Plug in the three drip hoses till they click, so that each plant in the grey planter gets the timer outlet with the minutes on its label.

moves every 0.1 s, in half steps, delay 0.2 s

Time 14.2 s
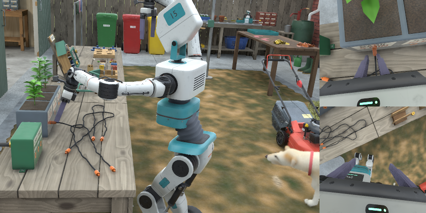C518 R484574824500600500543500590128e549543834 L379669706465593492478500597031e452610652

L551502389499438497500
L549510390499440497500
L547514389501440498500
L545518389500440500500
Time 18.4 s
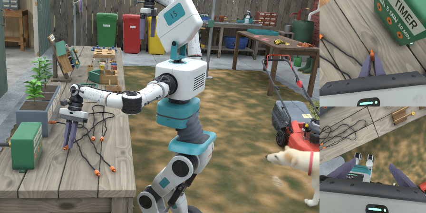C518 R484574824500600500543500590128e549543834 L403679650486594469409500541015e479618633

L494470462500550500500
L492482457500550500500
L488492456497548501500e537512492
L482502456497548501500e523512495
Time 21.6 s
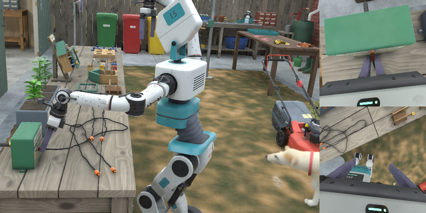C518 R484574824500600500543500590128e549543834 L380677630463593495488500599015e480618633

L508498503
L508498503
L508498503501500498516
hold
L508498503
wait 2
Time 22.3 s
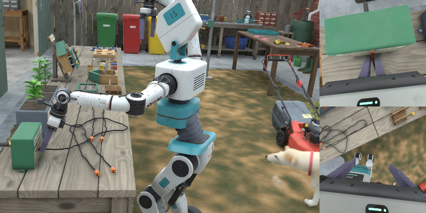C518 R484574824500600500543500590128e549542834 L380677630463593495488501599015e480618633

hold
L502498501
L511484506
L523470512500496500500
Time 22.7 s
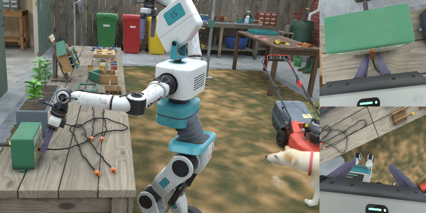C518 R484574824500600500543500590128e549542834 L381676630464593495488500599031e480618632

L543460534500480500500e530512492
L561460557501460498500e530516492
L566472574501448498500
L562486583501442498500
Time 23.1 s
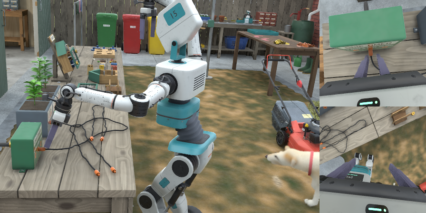C518 R484574824500600500543500590128e549543834 L388669635465593492477500597031e486620631

L563498587501438498500
L560504591501438498500
L558508594503438499500
L558512596503438497500
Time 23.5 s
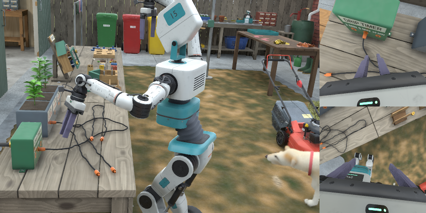C518 R484574824500600500543500590128e549543834 L400666651470593479442500582031e485620631

L558516596501438496500
L558520596501438498500
L556524596503440499500
L551528590503442499500
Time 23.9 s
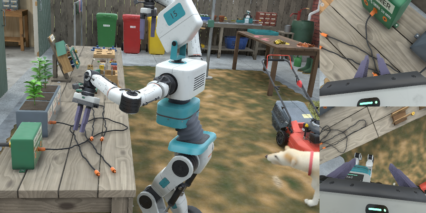C518 R484574824500600500543500590128e549543834 L415669674485593467409500541031e468616638

L537532566503448499500e450492542
L523532538503460499500e470494526
L509520516503478499500
hold
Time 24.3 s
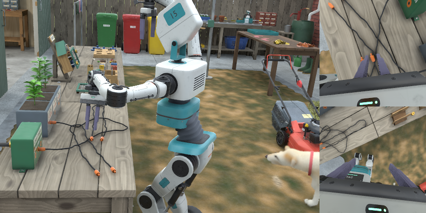C518 R484574825500600500543500590128e549543834 L424675691499594465400500502031e456614647

hold
L500500500
L500502500500498500492
L496520494500488500500
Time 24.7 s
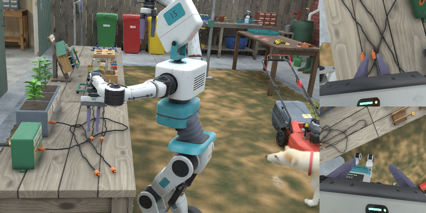C518 R484574824500600500543500590128e549542834 L425677692502594466400500496031e456614647

L493536491501482503500
L496536494501486503500
L500524500
L508512503500500500500
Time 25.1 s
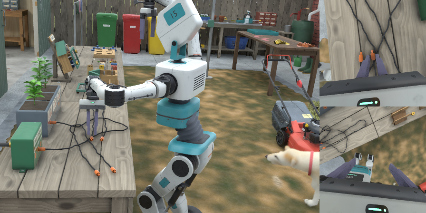C518 R484574824500600500543500590128e549542834 L424682691504594466401500487023e456615647

L516504501
L520500503
L518500502
L510506501
